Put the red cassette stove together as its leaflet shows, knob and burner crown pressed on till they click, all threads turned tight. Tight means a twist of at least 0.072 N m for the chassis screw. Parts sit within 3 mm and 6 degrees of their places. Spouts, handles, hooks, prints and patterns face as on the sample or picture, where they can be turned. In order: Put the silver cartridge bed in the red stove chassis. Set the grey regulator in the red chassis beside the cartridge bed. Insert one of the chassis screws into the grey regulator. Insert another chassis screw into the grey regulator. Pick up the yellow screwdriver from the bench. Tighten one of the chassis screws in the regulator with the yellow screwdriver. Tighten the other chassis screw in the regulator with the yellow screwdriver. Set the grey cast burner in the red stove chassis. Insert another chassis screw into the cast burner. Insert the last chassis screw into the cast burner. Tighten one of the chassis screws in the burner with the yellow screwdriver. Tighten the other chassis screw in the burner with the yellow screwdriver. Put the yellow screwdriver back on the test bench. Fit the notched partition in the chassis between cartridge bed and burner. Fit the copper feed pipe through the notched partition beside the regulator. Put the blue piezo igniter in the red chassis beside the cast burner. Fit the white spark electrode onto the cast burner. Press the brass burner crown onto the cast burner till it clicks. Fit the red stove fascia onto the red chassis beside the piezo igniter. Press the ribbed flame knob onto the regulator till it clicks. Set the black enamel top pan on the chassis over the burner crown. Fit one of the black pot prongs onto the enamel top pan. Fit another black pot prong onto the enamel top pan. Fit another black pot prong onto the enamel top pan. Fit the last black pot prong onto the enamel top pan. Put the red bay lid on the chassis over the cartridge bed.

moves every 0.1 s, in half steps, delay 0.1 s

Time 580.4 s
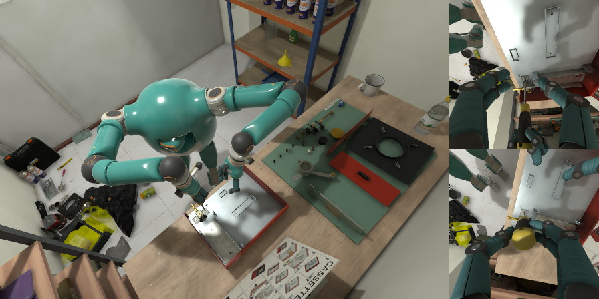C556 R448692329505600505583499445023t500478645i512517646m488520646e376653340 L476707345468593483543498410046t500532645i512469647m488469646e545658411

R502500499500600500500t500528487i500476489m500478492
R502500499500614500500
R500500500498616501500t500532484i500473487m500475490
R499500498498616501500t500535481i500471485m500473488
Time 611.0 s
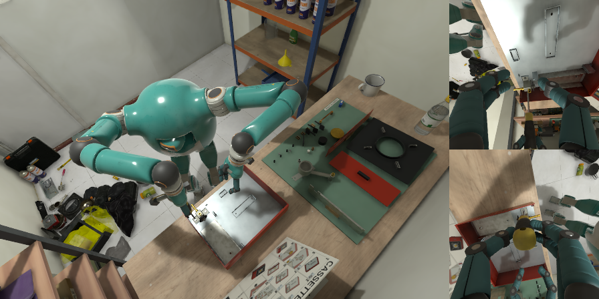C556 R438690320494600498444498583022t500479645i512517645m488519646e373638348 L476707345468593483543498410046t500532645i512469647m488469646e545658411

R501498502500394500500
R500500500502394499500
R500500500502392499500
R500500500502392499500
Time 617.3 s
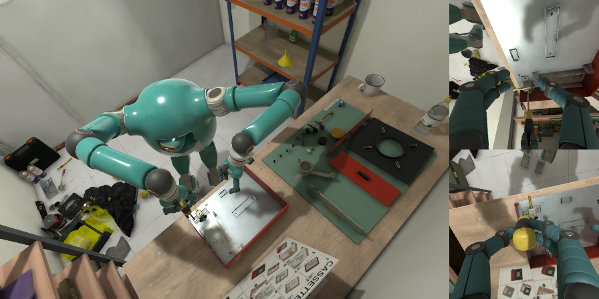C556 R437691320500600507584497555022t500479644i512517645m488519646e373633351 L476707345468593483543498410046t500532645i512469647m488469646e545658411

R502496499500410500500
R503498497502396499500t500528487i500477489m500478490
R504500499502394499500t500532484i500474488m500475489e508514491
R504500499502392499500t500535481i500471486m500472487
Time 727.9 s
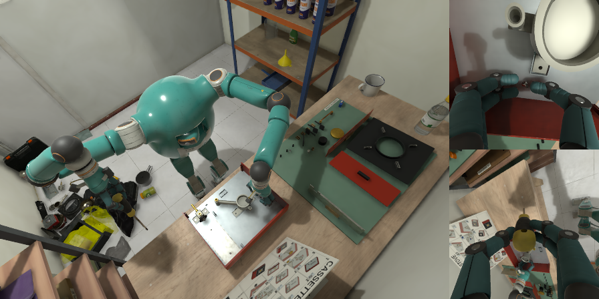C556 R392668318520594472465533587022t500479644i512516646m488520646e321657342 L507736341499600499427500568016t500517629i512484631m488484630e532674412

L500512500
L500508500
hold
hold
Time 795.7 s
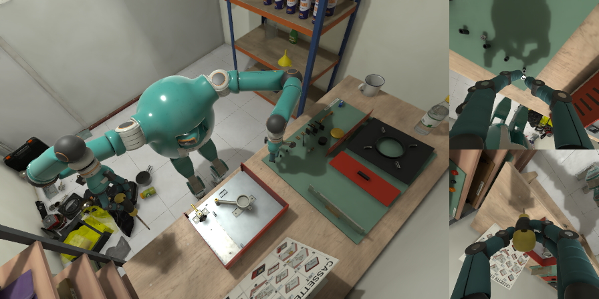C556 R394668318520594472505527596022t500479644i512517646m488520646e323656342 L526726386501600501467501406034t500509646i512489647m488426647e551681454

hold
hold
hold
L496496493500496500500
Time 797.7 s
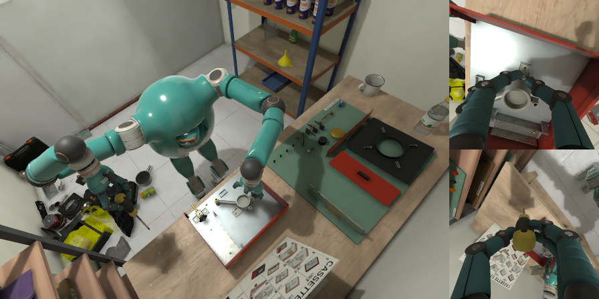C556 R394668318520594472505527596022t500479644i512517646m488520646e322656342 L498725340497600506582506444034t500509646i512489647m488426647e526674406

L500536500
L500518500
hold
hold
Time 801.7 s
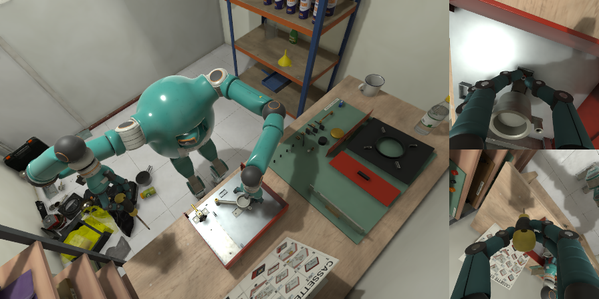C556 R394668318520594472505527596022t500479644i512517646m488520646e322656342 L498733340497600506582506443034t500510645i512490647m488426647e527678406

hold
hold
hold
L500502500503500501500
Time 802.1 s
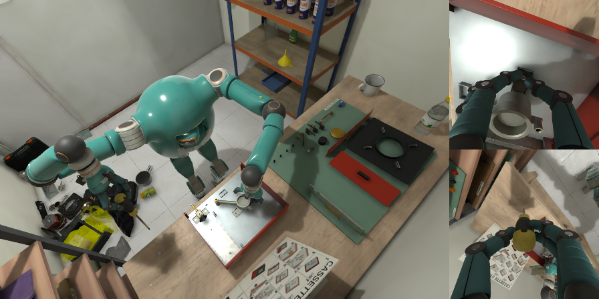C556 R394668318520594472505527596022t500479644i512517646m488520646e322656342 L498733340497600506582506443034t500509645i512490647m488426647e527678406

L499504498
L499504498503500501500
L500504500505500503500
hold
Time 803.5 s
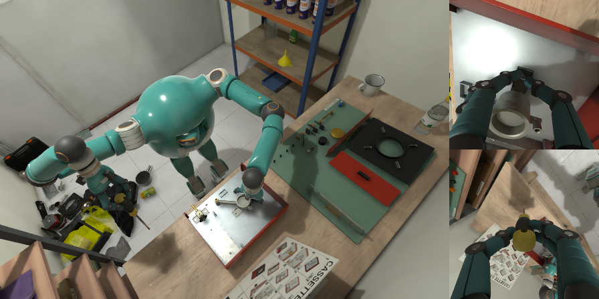C556 R394668318520594472505527596022t500479644i512517646m488520646e322656342 L498733339495600508582509444034t500509645i512489647m488426647e525678405

L500504500497500499500t500499500
L499504503t500500499
L499502503495500497500t500501500
L499502503493498498500t500499500
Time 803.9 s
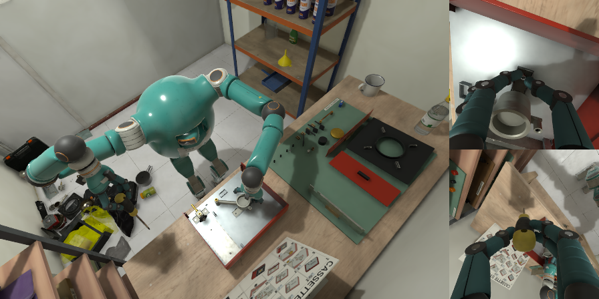C556 R394668318520594472505527596022t500479644i512517646m488520646e322656342 L498733339496600506582507444034t500509645i512489647m488426647e526678406

L499500503493498498500t500499500
L501500502495500497500
L501500502495500497500t500499500
L499500503495500497500
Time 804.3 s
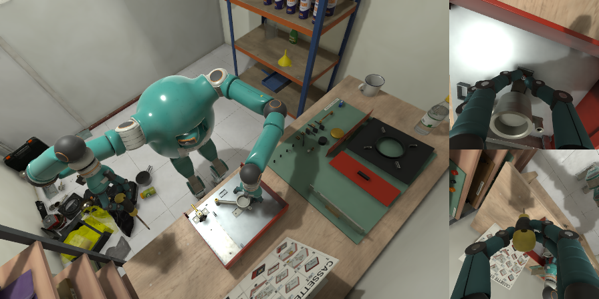C556 R394668318520594472505527596022t500479644i512517646m488520646e322656342 L498733340498600501583502444034t500509645i512489647m488426647e528678408

hold
L500500500
hold
hold
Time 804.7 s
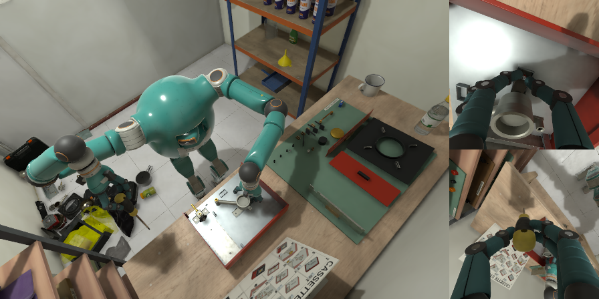C556 R394668318520594472505527596022t500479644i512517646m488520646e322656342 L498733340499600500583501444034t500510646i512490647m488426647e529678408

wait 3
Lt500501500i500499500
hold
Lt500501500i500499500
Lt500501500i500499500
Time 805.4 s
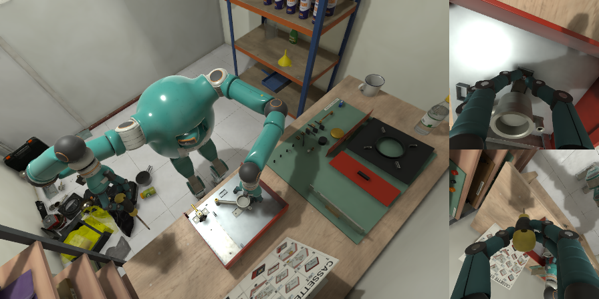C556 R394668318520594472505527596022t500479644i512517646m488520646e322656342 L498733340499600500583501444036t500510646i512489647m488426647e529678408

Lt500501500i500499500
Lt500501500i500499500
Lt500501500i500498500
Lt500501500
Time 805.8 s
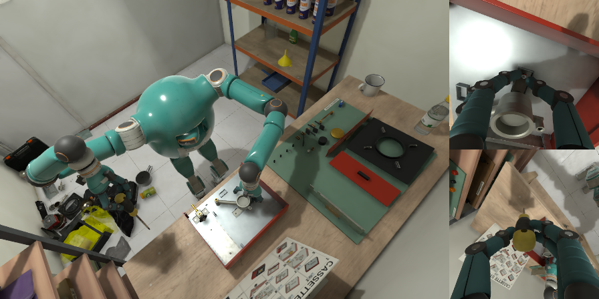C556 R394668318520594472505527596022t500479644i512517646m488520646e322656342 L498733340499600500583501444038t500512646i512487647m488426647e529678408

Lt500501500i500499500
Lt500501500
Lt500501500
Lt500501500
Lt500504500
L500494500
L500488500
L500478500t500501500
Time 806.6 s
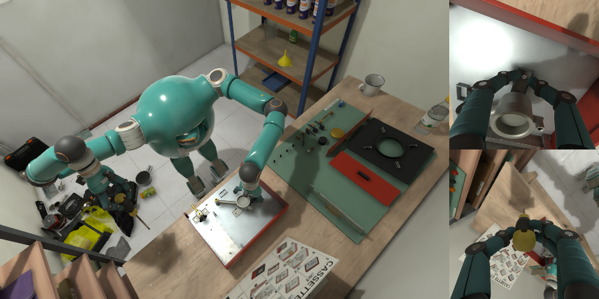C556 R394668318520594472505527596022t500479644i512517646m488520646e322656342 L498732340499600500583501444042t500515646i512486647m488426647e529678408

L500474500i500499500
L500480500t500499500
hold
hold
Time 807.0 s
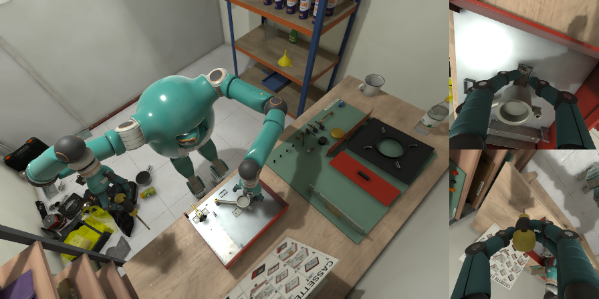C556 R394668318520594472505527596022t500479644i512517646m488520646e322656342 L498728340499600500583501444043t500516646i512486647m488426647e528675408

Li500500499
L500498500
L500486500
L502472499
L506452506500502500500
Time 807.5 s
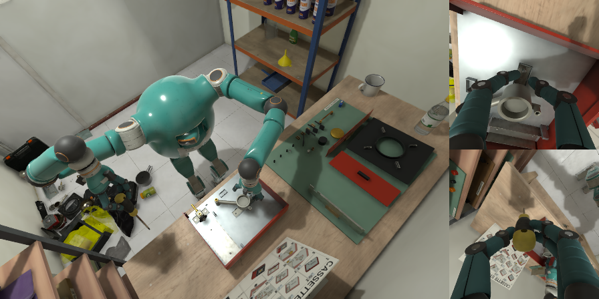C556 R394668318520594472505527596022t500479644i512517646m488520646e322656342 L498726340499600500583501444042t500515646i512486646m488426647e528675408

L514440517500506500500
L531446536500512500500
L545460555500518500500
L558478567500524500500
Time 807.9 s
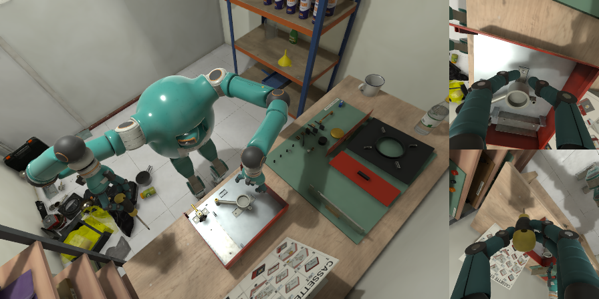C556 R394668318520594472505527596022t500479644i512517646m488520646e322656342 L504713347499600499578500437042t500515646i512486646m488426647e534668416

L563492576502526499500
L566502580502526499500
L565506578503528501500
L566512580503528501500e537500587
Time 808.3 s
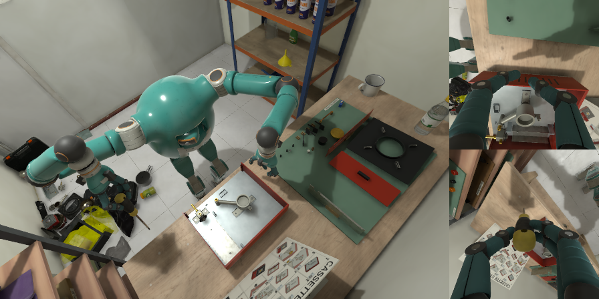C556 R394668318520594472505527596022t500479644i512517646m488520646e322656342 L519713364499600500563501422042t500515646i512486646m488426647e544669433

L565520578502526499500
L565526578502526499500
L563532576502526499500
L560532573500526500500
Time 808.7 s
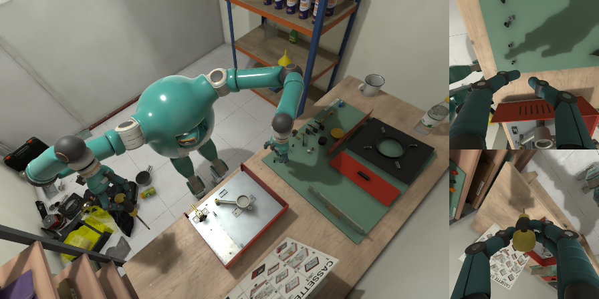C556 R394668318520594472505527596022t500479644i512517646m488520646e322656342 L533718382500600501546501411042t500515646i512486646m488426647e550670453

L556534568500524500500
L548534558500520500500
L541532548502516499500
L529522532502512499500
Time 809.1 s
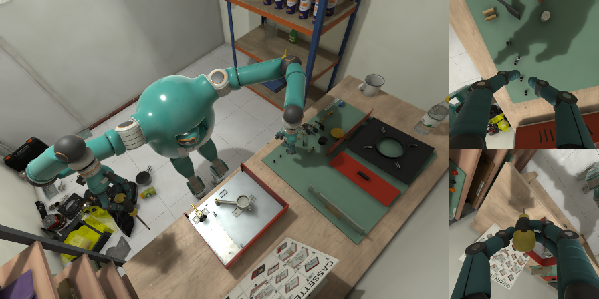C556 R394668318520594472505527596022t500479644i512517646m488520646e322656342 L544726395500600501532501405042t500515646i512486646m488426647e551672468

L517514520500508500500
L507506508
hold
hold
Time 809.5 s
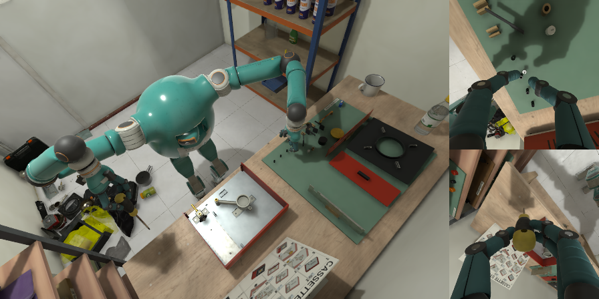C556 R394668318520594472505527596022t500479644i512517646m488520646e322656342 L546728397501600501528501404042t500515646i512486646m488426647e551672471

hold
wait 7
L498510501
L498520501
L498528501503500501500
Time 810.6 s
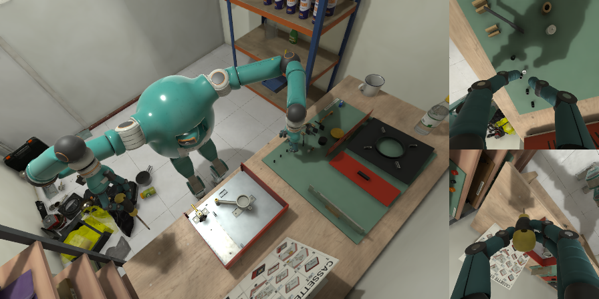C556 R394668318520594472505527596022t500479644i512517646m488520646e322656342 L546729397501600501528501404042t500515646i512486646m488426647e551672471

L500532500
L502528499
L500520500
L498514501
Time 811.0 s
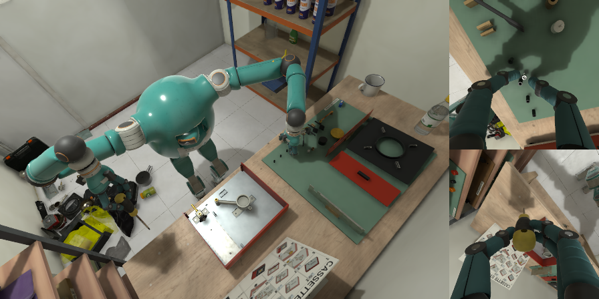C556 R394668318520594472505527596022t500479644i512517646m488520646e322656342 L546735397500600502528502404042t500515646i512486646m488426647e552675471

L500510500
L500508500
hold
hold
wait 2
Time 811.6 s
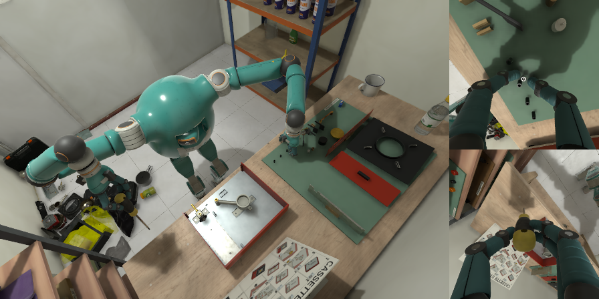C556 R394668318520594472505527596022t500479644i512517646m488520646e322656342 L546736397500600501528501404041t500514645i512486646m488426647e552675471

L499502503
L499498503t500501500
L500496500
L500494500
L500494500
hold
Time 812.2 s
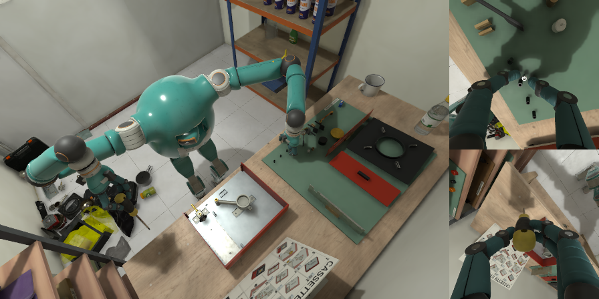C556 R394668318520594472505527596022t500479644i512517646m488520646e322656342 L546735397500600502528502404042t500515645i512486646m488426647e552675471

hold
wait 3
L502498499
hold
hold
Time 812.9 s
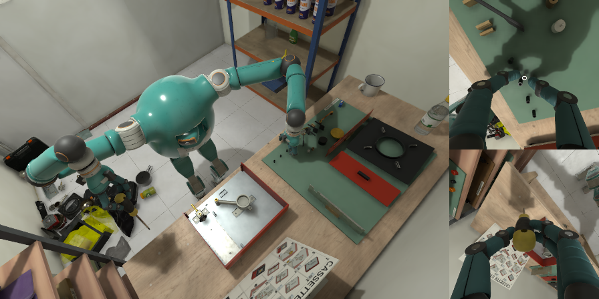C556 R394668318520594472505527596022t500479644i512517646m488520646e322656342 L546735397500600502528502404042t500515645i512486646m488426647e551675471

hold
hold
hold
L498502501
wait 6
Lt500498500i500501500
hold
hold
Lt500498500i500501500
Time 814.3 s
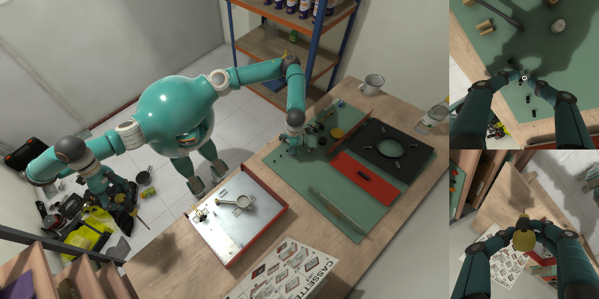C556 R394668318520594472505527596022t500479644i512517646m488520646e322656342 L546735397500600502528502404039t500513645i512487646m488426647e551675471

Li500501500
Li500501500
Lt500498500i500501500
Li500501500
Li500501500
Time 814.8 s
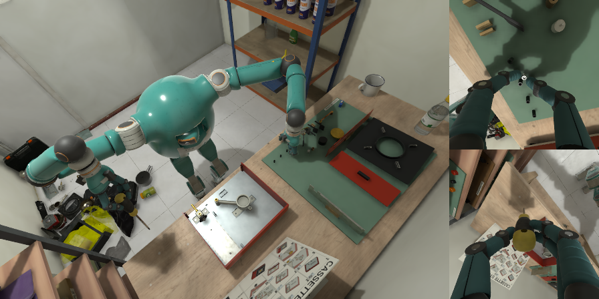C556 R394668318520594472505527596022t500479644i512517646m488520646e322656342 L546735397500600502528502404037t500511645i512488646m488426647e551675471

Lt500498500i500501500
Li500501500
hold
Lt500498500
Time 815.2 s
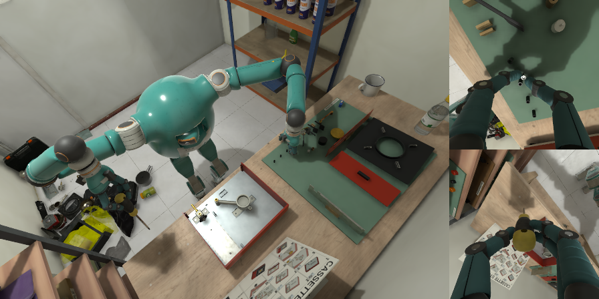C556 R394668318520594472505527596022t500479644i512517646m488520646e322656342 L546735397500600502528502404035t500509645i512488646m488426647e551675471

hold
hold
Lt500499500
hold
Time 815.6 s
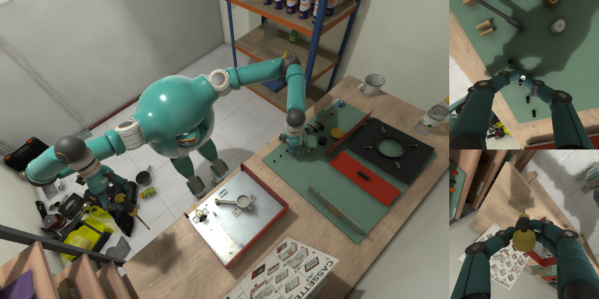C556 R394668318520594472505527596022t500479644i512517646m488520646e322656342 L546735397500600502528502404034t500509645i512488647m488426647e551675471

L499496498t500500501
L499490498t500501500
L500482500
L501476502
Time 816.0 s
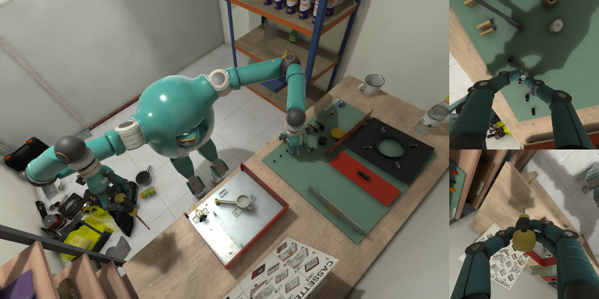C556 R394668318520594472505527596022t500479644i512517646m488520646e322656342 L546733397500600502528502404035t500509646i512488647m488426647e551675470

L500472500
L500472500t500499499
L500482500t500498500
hold
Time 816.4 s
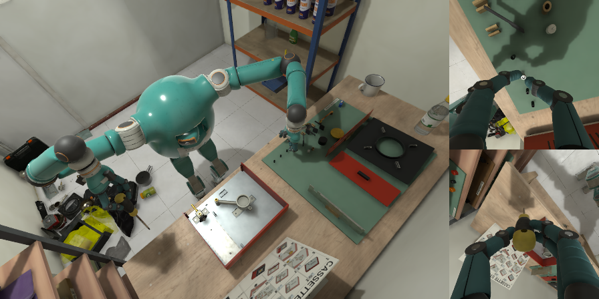C556 R394668318520594472505527596022t500479644i512517646m488520646e322656342 L546727397500600502528502404035t500509645i512488647m488426647e551673471

hold
hold
L493496492500496500500e500492494
L484490482500492500500t500500499
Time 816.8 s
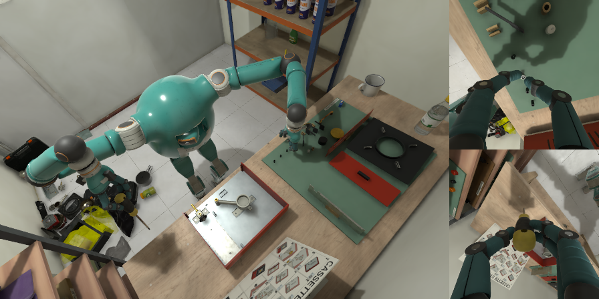C556 R394668318520594472505527596022t500479644i512517646m488520646e322656342 L545727397500600502529502404034t500509646i512488647m488426647e551672470

L467478462500486500500t500501499
L453470446500480500500
L442466433500476500500
L437466428500474500500t500499500
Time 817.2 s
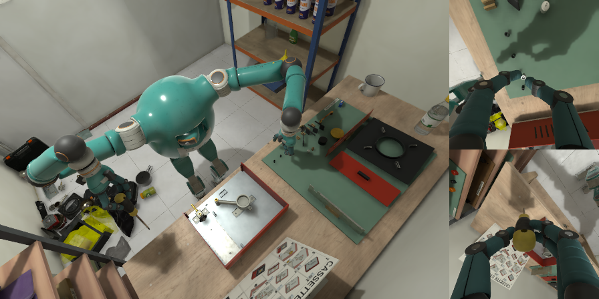C556 R394668318520594472505527596022t500479644i512517646m488520646e323656342 L538722388500600502540502408035t500510645i512488647m488426647e551672462

L434470425500472500500t500498500
L434472425499472498500
L434476425499472498500t500498500
L434480425500472500500e463482413
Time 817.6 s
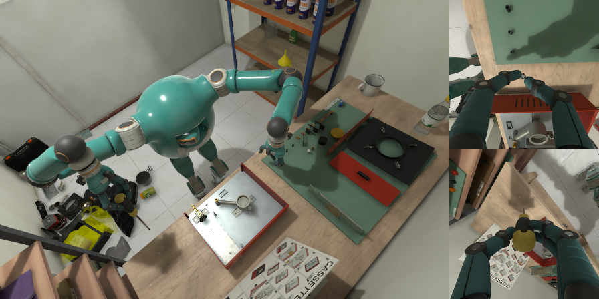C556 R394668318520594472505527596022t500479644i512517646m488520646e323656342 L521715369500600502561502420034t500509645i512488647m488426647e546670437

L434482425500472500500t500499500
L434484427498472501500
L434492427498474501500t500501500
L434494425498474501500
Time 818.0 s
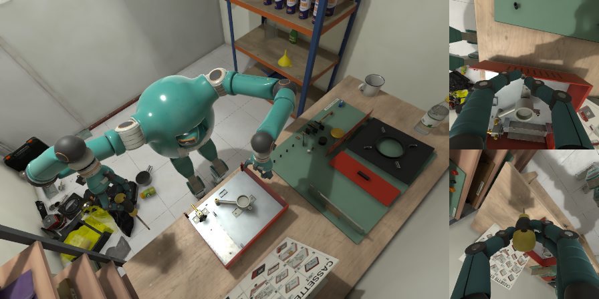C556 R394668318520594472505527596022t500479644i512517646m488520646e322656342 L508712355499600502574502433034t500509646i512488647m488426647e539667423

L434496425500472500500
L434498425499472498500
L434502425497472499500t500499500
L437510428498474501500
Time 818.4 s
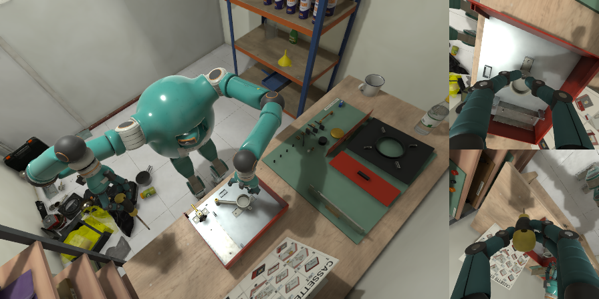C556 R394668318520594472505527596022t500479644i512517646m488520646e322656342 L491711336499600502588502453035t500510646i512488647m488426647e520666403

L444524436498476501500
L454540450497480499500t500498499
L473560469497488499500
L487570485500494500500t500499499
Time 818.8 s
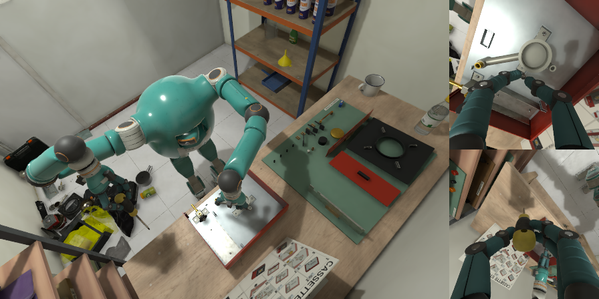C556 R394668318520594472505527596022t500479644i512517646m488520646e322656342 L481720325499600501594502466034t500509645i512488647m488426647e508670394

L496560495
L497542499t500501500
L500520500t500501501
hold
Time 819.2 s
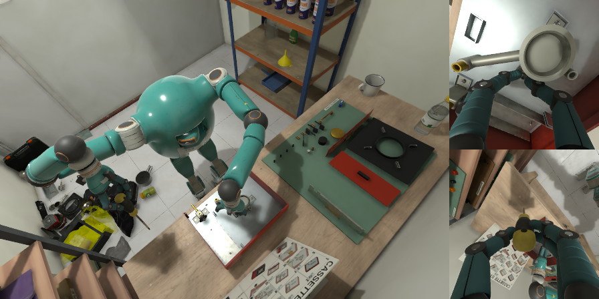C556 R394668318520594472505527596022t500479644i512517646m488520646e322656342 L481730324499600501594502467035t500509645i512488647m488426647e508675393

hold
Lt500499500
Li500501500
hold
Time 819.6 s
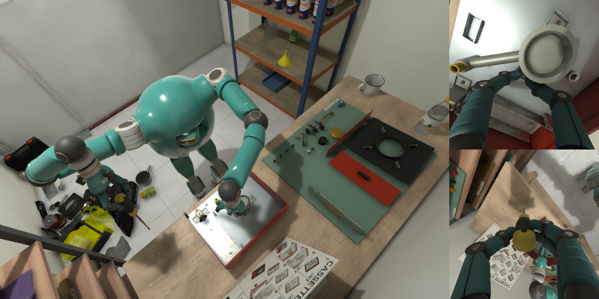C556 R394668318520594472505527596022t500479644i512517646m488520646e322656342 L481730324499600501594502467035t500510646i512488647m488426647e508675393

Lt500499499
hold
Lt500500499
hold
